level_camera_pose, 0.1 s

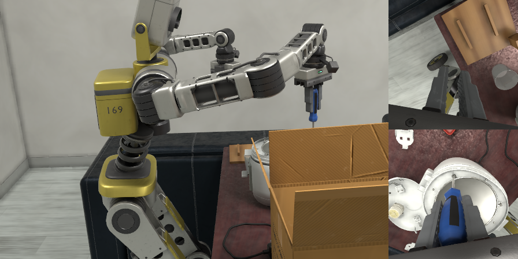R 311 498 1550, 0 100 0, -77 0 -63, 24. L 83 574 2014, -1 100 0, 72 0 -70, 15. Base. Camera 817, -2 33 94, 100 7 0
R578624637500600500423500437024 L521643753499600500572500430015 B500500500

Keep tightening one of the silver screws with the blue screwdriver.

R577626637503600502414503449000 L521644753499600500572500430015
